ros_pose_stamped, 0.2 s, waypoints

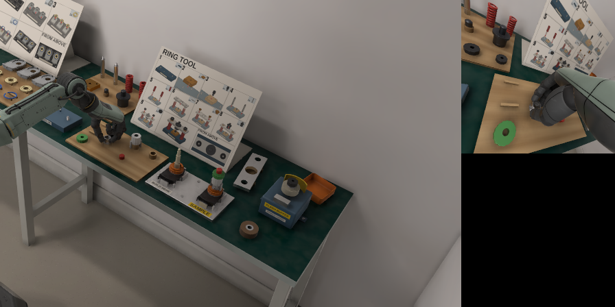R 604 189 813, 0 0 -100, 100 5 0, 15, tips 19 39 149, 31 73 150, 8 73 150, -13 49 73. Camera 172 -1151 1863, 46 65 -60, 87 -45 18
pose: {position: {x: 0.6038, y: 0.1895, z: 0.8133}, orientation: {x: 0.689, y: 0.725, z: 0.000, w: 0.000}}
gripper: {position: 0.0152}
thumb: {thumb_x: 0.0193, thumb_y: 0.0387, thumb_z: 0.1485}
index: {index_x: 0.0308, index_y: 0.0732, index_z: 0.1500}
middle: {middle_x: 0.0079, middle_y: 0.0728, middle_z: 0.1498}
ring: {ring_x: -0.0132, ring_y: 0.0486, ring_z: 0.0729}

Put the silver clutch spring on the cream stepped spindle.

pose: {position: {x: 0.6054, y: 0.1869, z: 0.8272}, orientation: {x: 0.689, y: 0.725, z: 0.000, w: 0.000}}
gripper: {position: 0.0010}
thumb: {thumb_x: 0.0204, thumb_y: 0.0512, thumb_z: 0.1451}
index: {index_x: 0.0296, index_y: 0.0663, index_z: 0.1479}
middle: {middle_x: 0.0083, middle_y: 0.0673, middle_z: 0.1477}
ring: {ring_x: -0.0132, ring_y: 0.0496, ring_z: 0.0699}
